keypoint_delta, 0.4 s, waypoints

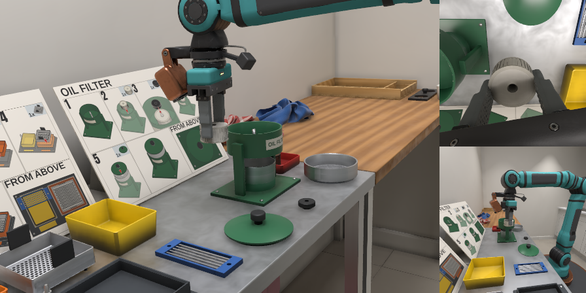R -27 224 928, -1 100 0, -38 -1 -92, 51. Camera 401, -2 27 96, 100 6 0

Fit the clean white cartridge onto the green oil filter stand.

R576491606494500493509501509
